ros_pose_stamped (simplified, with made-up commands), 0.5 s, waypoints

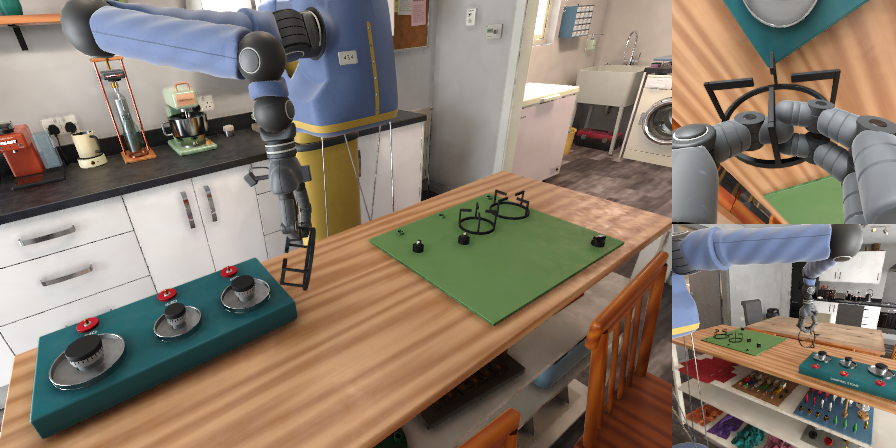R 644 -548 191, 16 -1 -99, -79 60 -13, 0, tips 0 -4 155, 15 1 158, -15 3 158. Base. Camera 1282 -838 584, -76 46 -47, 55 83 -7
pose: {position: {x: 0.6435, y: -0.5483, z: 0.1905}, orientation: {x: -0.445, y: 0.892, z: -0.037, w: 0.068}}
gripper: {position: 0.0000}
thumb: {thumb_x: 0.0000, thumb_y: -0.0035, thumb_z: 0.1555}
index: {index_x: 0.0152, index_y: 0.0015, index_z: 0.1576}
middle: {middle_x: -0.0152, middle_y: 0.0033, middle_z: 0.1578}
base: {forward: 0.0000, left: 0.0000, turn_left: 0.000}

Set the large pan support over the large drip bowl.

pose: {position: {x: 0.7110, y: -0.4552, z: 0.1093}, orientation: {x: -0.397, y: 0.918, z: 0.000, w: -0.003}}
thumb: {thumb_x: 0.0000, thumb_y: 0.0106, thumb_z: 0.1453}
index: {index_x: 0.0152, index_y: -0.0103, index_z: 0.1502}
middle: {middle_x: -0.0152, middle_y: -0.0105, middle_z: 0.1497}
